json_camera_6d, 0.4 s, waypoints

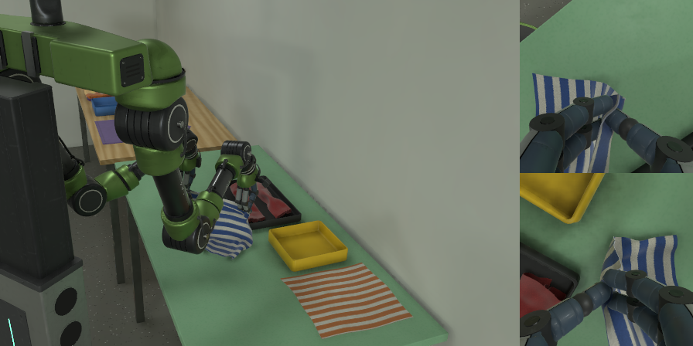R -39 113 1822, -2 90 44, -52 37 -77, 0, tips 0 -5 142, 12 7 145, -12 6 145. L -253 56 1898, -16 87 48, 34 -40 85, 0, tips 0 6 146, 12 -3 148, -12 -2 147. Base. Camera 1014, 3 -90 -43
{"right": {"position": [-0.039, 0.113, 1.822], "rotation": [0.856, 0.243, -0.457, -0.517, 0.367, -0.774], "gripper": 0.000, "thumb": [0.000, -0.005, 0.142], "index": [0.012, 0.007, 0.145], "middle": [-0.012, 0.006, 0.145]}, "left": {"position": [-0.253, 0.056, 1.898], "rotation": [-0.927, -0.296, 0.232, 0.341, -0.404, 0.849], "gripper": 0.000, "thumb": [0.000, 0.006, 0.146], "index": [0.012, -0.003, 0.148], "middle": [-0.012, -0.002, 0.147]}, "base": [0.000, 0.000, 0.000]}

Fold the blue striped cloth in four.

{"right": {"position": [-0.032, 0.119, 1.844], "rotation": [0.857, 0.239, -0.457, -0.515, 0.363, -0.776], "gripper": 0.000, "thumb": [0.000, 0.003, 0.138], "index": [0.012, 0.000, 0.141], "middle": [-0.012, -0.001, 0.141]}, "left": {"position": [-0.246, 0.062, 1.919], "rotation": [-0.926, -0.296, 0.233, 0.342, -0.402, 0.850], "gripper": 0.000, "thumb": [0.000, -0.012, 0.136], "index": [0.012, 0.013, 0.139], "middle": [-0.012, 0.010, 0.141]}, "base": [0.000, 0.000, 0.001]}
